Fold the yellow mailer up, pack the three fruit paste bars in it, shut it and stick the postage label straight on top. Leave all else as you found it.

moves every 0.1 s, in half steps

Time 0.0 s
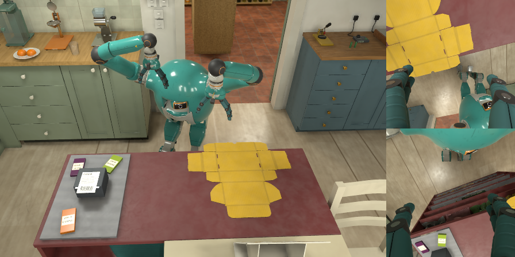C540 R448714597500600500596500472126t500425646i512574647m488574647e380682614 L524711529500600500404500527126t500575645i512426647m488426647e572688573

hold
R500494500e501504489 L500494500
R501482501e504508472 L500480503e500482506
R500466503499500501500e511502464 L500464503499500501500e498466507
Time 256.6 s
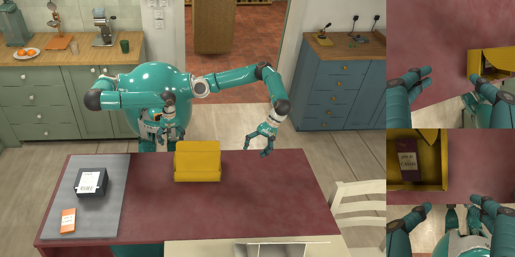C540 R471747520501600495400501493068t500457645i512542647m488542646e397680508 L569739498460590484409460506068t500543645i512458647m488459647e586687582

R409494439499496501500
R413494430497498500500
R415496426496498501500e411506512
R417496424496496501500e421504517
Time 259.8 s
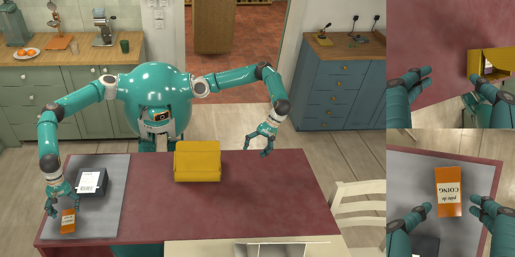C540 R372764434504598481403500477068t500457645i512542647m488542646e347703516 L569739498460590484408460506068t500543645i512458647m488459647e586687582

R503538503
R500518500
hold
R500502500
hold
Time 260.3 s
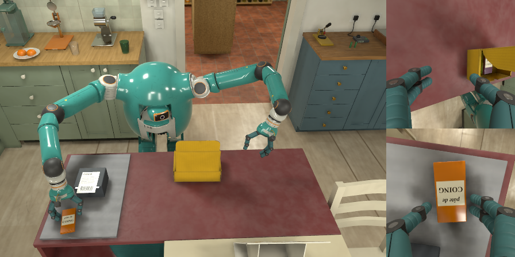C540 R373771435505598481403500477068t500457645i512542647m488542646e347705516 L569739498460590484408460506068t500543645i512458647m488459647e586687582

Rt500504500i500496500m500496501
R500498500t500512500i500488500m500488501
R500496500t500512500i500488500
Rt500507500i500494500m500493500
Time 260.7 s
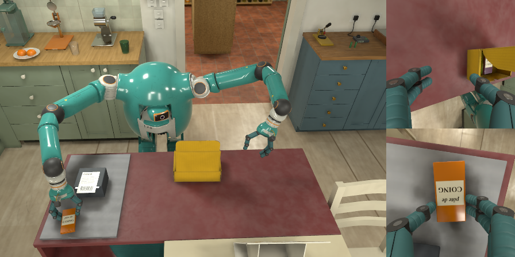C540 R373771435504598481403500477052t500465646i512534647m488534647e347705516 L569739498460590484408460506068t500543645i512458647m488459647e586687582

Rt500503499m500498499
Rt500510497i500494498m500494498
Rt500516496i500489498m500489498
Rm500489498
R499492499t500517496i500487498m500486497
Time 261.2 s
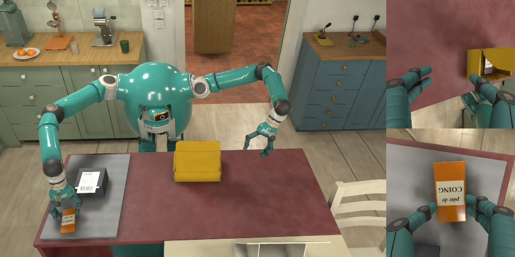C540 R373770435505598481403500477048t500468645i512532646m488534647e347705516 L569739498460590484408460506068t500543645i512458647m488459647e586687582

R496456493t500515497
R497420487m500490498
R501396486t500492503i500505502m500503502
R511402498
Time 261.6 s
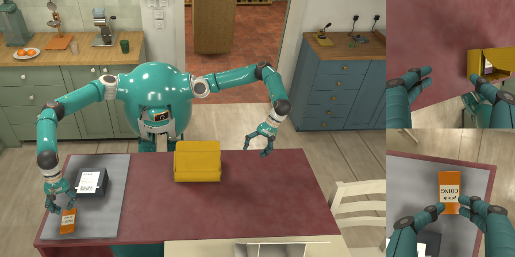C540 R372758433505598481403500477022t500482642i512521644m488522644e349699516 L569739498460590484408460506068t500543645i512458647m488459647e586686582

R522436513500502500500
R518474514
hold
hold
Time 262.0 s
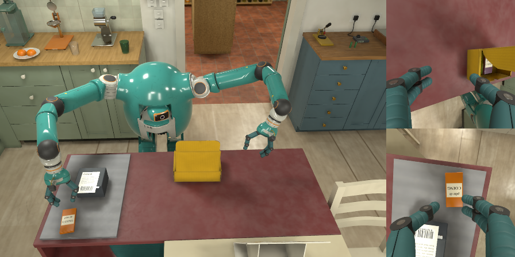C540 R375747434504598481402500478039t500471646i512528647m488528647e349695516 L569739498460590484408460506068t500543645i512458647m488459647e586687582

R497512500504500502500t500498500i500502500m500501500
R497522500507502502500t500490500i500510500m500510500
R496528501510502502500t500486500i500514500m500514500
R496526501510502502500
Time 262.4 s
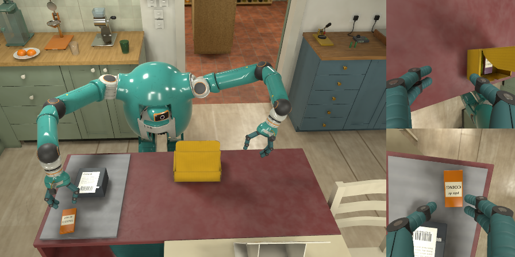C540 R375751435503599485402500479054t500463646i512535647m488535647e351697515 L569739498460590484408460506068t500543645i512458647m488459647e586687582

R494526500508502500500
R494528500507502502500
R494528500508500503500
R494526500510500502500
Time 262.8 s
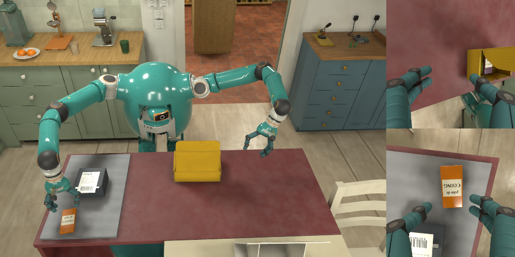C540 R373757435502600492402500480067t500457646i512541647m488541647e355700512 L569739498460590484408460506068t500543645i512458647m488459647e586687582

R496526501510502502500
R496524501507502502500
R497516500504502502500
hold
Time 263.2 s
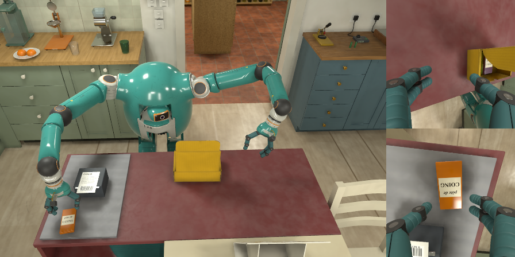C540 R372761435501600497402500481067t500457646i512542647m488541647e358702510 L569739498460590484408460506068t500543645i512458647m488459647e586687582

hold
hold
R500530500
R500560500
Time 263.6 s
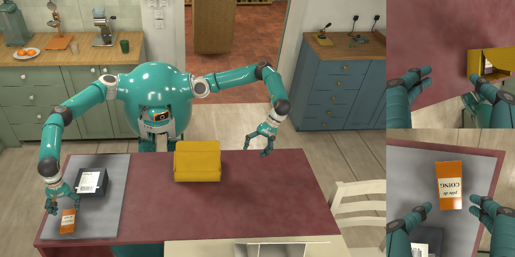C540 R372763435500600497402500481067t500457646i512542647m488541647e358703510 L569739498460590484408460506068t500543645i512458647m488459647e586686582

R500562500
R500538500
R500518500
hold
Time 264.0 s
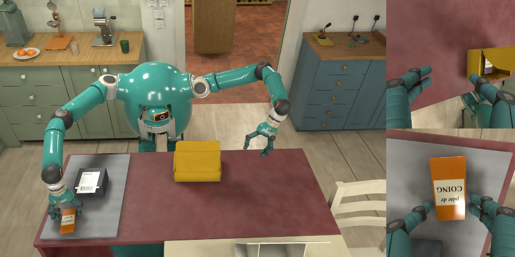C540 R373771435500600497402499481067t500457646i512542647m488542646e358707510 L569739498460590484408460506068t500543645i512458647m488459647e586686582

hold
hold
R500506500t500504500i500496500m500496501
R500500500t500512500i500488500m500488501
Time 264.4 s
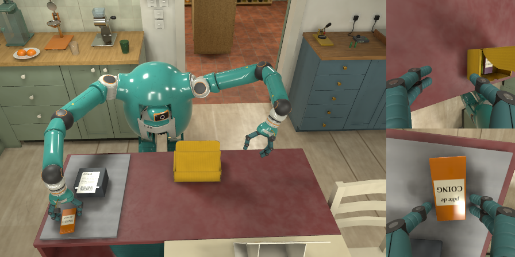C540 R373771435500600497402499481065t500459646i512540647m488542646e358707510 L569740498460590484408460506068t500543645i512458647m488459647e586687582

hold
R500500500t500506500i500494500m500488500
Rm500499500
Rt500509498i500493498m500497499
Rt500516496i500488497m500492498
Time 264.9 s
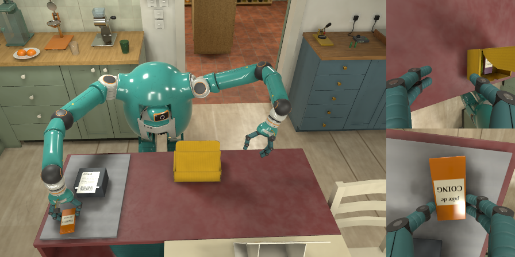C540 R372771435500600497402499481052t500466646i512534647m488535647e358707510 L569739498460590484408460506068t500543645i512458647m488459647e586687582

R500494500t500517495i500486497m500489498
R501456499495500497500t500517496i500485497m500488498
R500414497489500497500i500484497m500488498
R503392500485500498500
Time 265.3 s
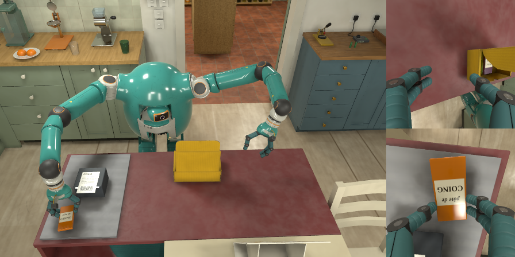C540 R373762434501600493402500481049t500467645i512534646m488534646e355703511 L569739498460590484408460506068t500543645i512458647m488459647e586686582

R512400508485500498500
R535426530490502498500
R559454552
R573480564501502499500
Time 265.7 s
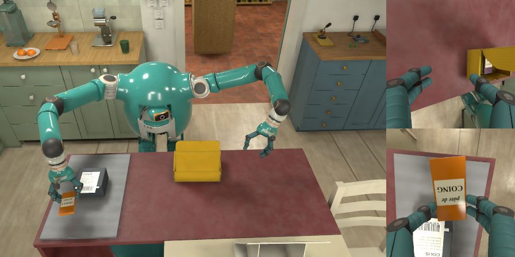C540 R380746440502599485402499482049t500467645i512534646m488534646e348694517 L569739498460590484408460506068t500543645i512458647m488459647e586687582

R577494568e483478517
R579502571504504499500
R579502571
R579502571504502499500
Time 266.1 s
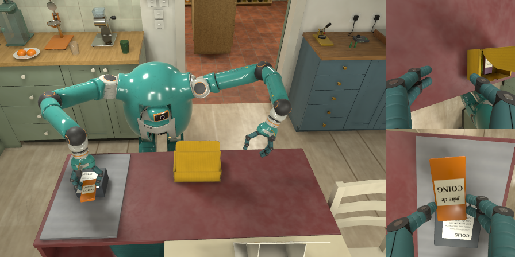C540 R396746455502599487401500484049t500467645i512534646m488534646e346690520 L569739498460590484408460506068t500543645i512458647m488459647e586687582

R578500570503502500500
R578502570503504500500
R578502570504504499500
R579502571
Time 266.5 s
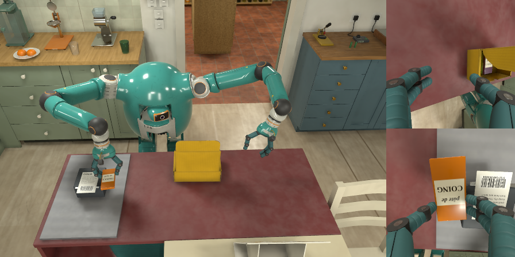C540 R413746471501599488401500487049t500467645i512534646m488534646e349689518 L569739498460590484408460506068t500543645i512458647m488459647e586687582

R579502571504502499500
R578502570e538486482
R578502570503504500500e545482481
R578502573503504500500
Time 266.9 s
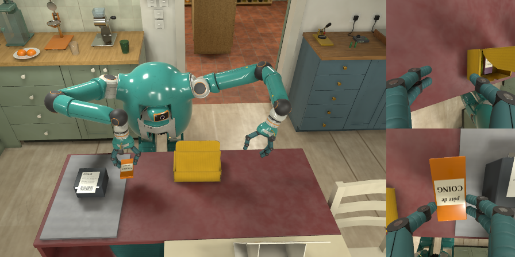C540 R430746486501599490401500489049t500467645i512534646m488534646e357686514 L569739498460590484408460506068t500543645i512458647m488459647e586687582

R579500571504502499500
R579500571504502499500
R579502571503502500500
R577502571503504500500
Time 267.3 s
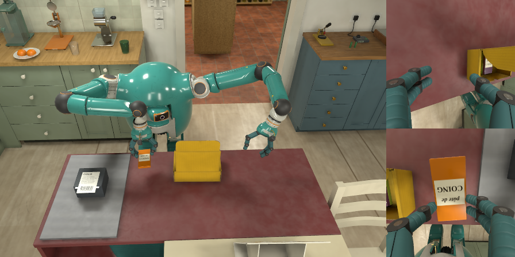C540 R446747501501600492400500491049t500467645i512534646m488534646e371684510 L569739498460590484408460506068t500543645i512458647m488459647e586686582

R578502573
R579502571503502500500e584484492
R581500567504502499500e589484498
R587502556504504499500
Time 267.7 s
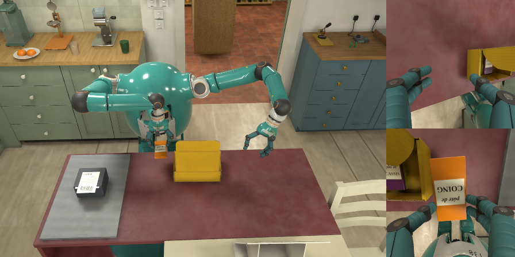C540 R461747515500600493400500493049t500467645i512534646m488534646e390681508 L569739498460590484408460506068t500543645i512458647m488459647e586687582

R592504544
R598508523503502500500
R602506503503504500500
R597512480
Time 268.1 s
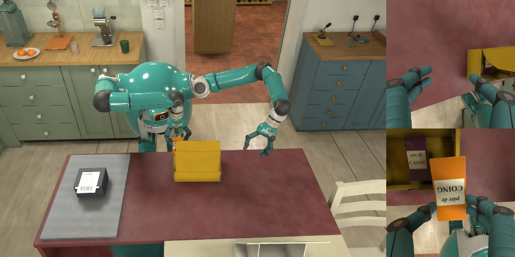C540 R484748522499600496400499496049t500467645i512534646m488534646e411682510 L569739498460590484408460506068t500543645i512458647m488459647e586687582

R590516457501502499500
R580520437501502499500
R566520430500504497500
R538514453
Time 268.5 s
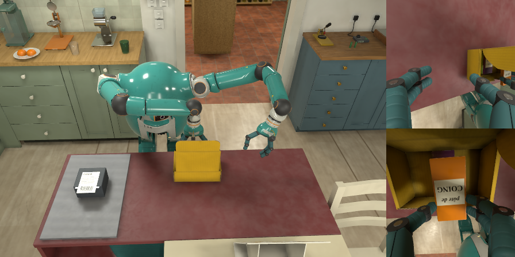C540 R502752511499600498400499498049t500467645i512534646m488534646e427689513 L569739498460590484408460506068t500543645i512458647m488459647e586687582

hold
hold
R497498497
R499506496
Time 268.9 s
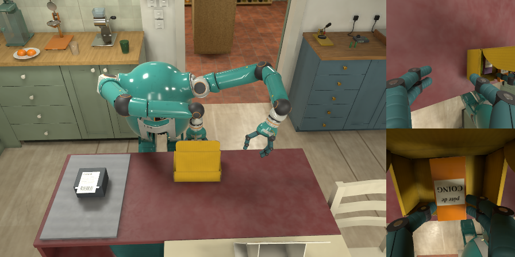C540 R503753509500600497400500498049t500467645i512533646m488534646e429690514 L569739498460590484408460506068t500543645i512458647m488459647e586687582

R501538486
R501570480
R502572485
R500552494
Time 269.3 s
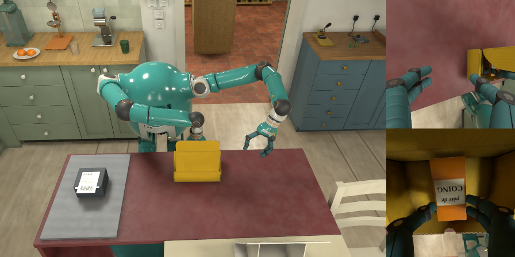C540 R504764506500600497400500498049t500467645i512534646m488534646e429697513 L569740498460590484408460506068t500543645i512458647m488459647e586687582

R500526500
R500508500
hold
hold
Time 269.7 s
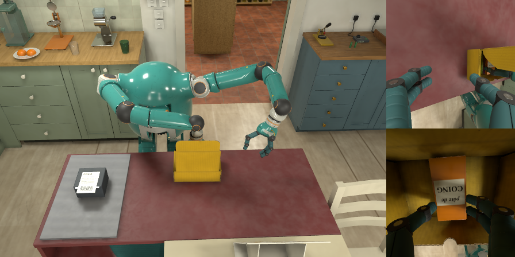C540 R504768506500600497400500498049t500467645i512533646m488534646e430698513 L569739498460590484408460506068t500543645i512458647m488459647e586687582

R500500500t500513497i500488498m500491499 L493508501t500504500i500496500m500495500
R500498500t500504500i500496500m500497500 L484514503t500512500i500487500m500487500
R500494500t500499500i500501500m500501500 L480518504t500517500i500482500m500482500
R500482503t500498500i500502500m500502500 L480516504
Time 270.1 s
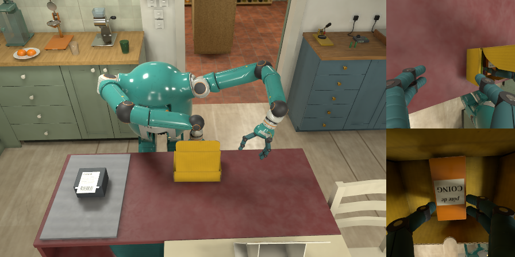C540 R504767506500600497400500498052t500465646i512535647m488535646e430698512 L566742499460590484408460506095t500556646i512445647m488445647e586685583

R499450514503502500500t500497500i500503500m500503500 L480516504
R497416524t500496500i500504500m500504500 L480516504
R489404523496500496500t500488500i500511500m500512500 L480516504
R481406517488498492500t500481500i500519500m500519500 L480516504
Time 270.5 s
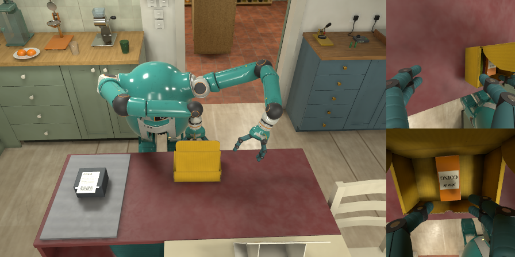C540 R502750510503600495400502499068t500457646i512542647m488543647e427689513 L561746500460590484408460506103t500561646i512440647m488440647e585684583

R471410510479498489500t500477500i500525500m500524500 L479518503
R464414505471496486500t500472500i500526500m500527500e437424505 L480518504
R462416499470496484500t500480500i500520499m500518500 L480516504
R462418491470498484500t500490500m500511499 L480514504
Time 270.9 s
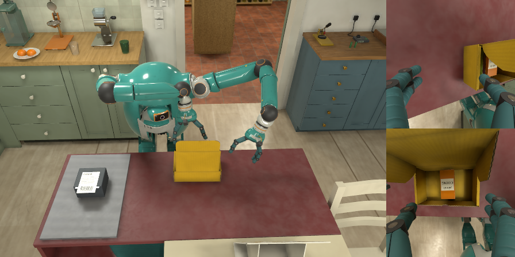C540 R495731510514596475401513495126t500428646i512572647m488572647e414674514 L557750501460590484408460506103t500561646i512440647m488440647e585684584

R470420473471498486500t500494499 L480516502
R477424453474496489500t500498499 L480518502
R484430437478496490500 L480518504
R488438423482496492500 L480516504
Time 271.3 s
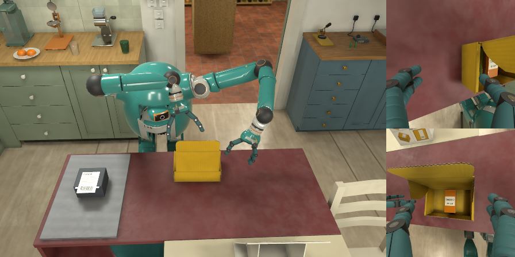C540 R491715499523588458403520489126t500425645i512574646m488574646e404666516 L552753501460590484408460506103t500561646i512440647m488440647e585684583

R491452412483496493500 L480516504500498500500
R496468405486498494500 L481516503
R497488401492500497500 L489510502
R498504405
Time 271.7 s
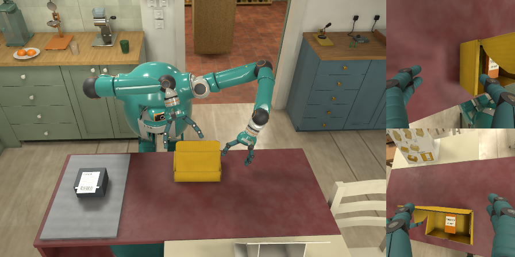C540 R490710478526584452404522486126t500425645i512574646m488574646e400668514 L549756502460590483408460505103t500561646i512440647m488440647e585685583

R501508441
R500504479
hold
hold
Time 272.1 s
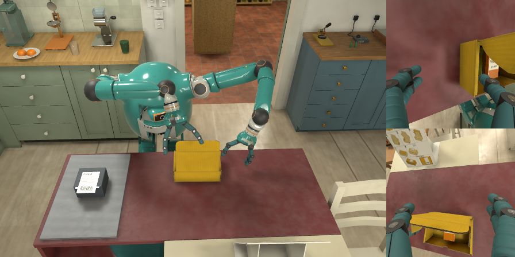C540 R490710473526584452404522486126t500425645i512574646m488574646e401671513 L549756502460590483408460505103t500561646i512440647m488440647e585685583

hold
hold
R501516499 L487522498
R501530499 L478540496
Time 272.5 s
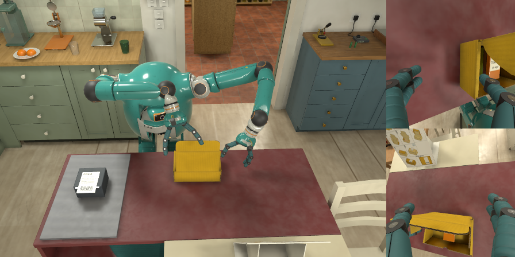C540 R490713473526584452404522486126t500425645i512574646m488574646e401671513 L548759502460590484408460505103t500561646i512440647m488440647e586686583

R501538499e496508496 L482538498
R499536499 L494526500
R499534501 L501522501
R498538504 L501524501
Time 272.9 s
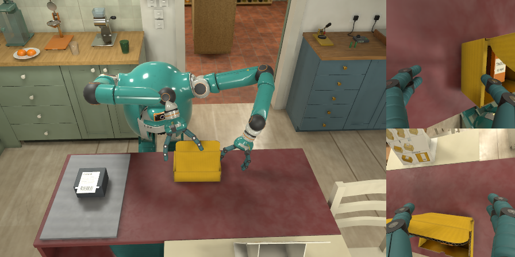C540 R490719473526584452404522486126t500425645i512574646m488574646e400673511 L546763501459590483409460505107t500564645i512440647m488440647e587690581

R500536524
R500534548 Lt500495502
R499528562501500501500 L498514504502500496500t500493502
R500526567504502504500 Lt500492503
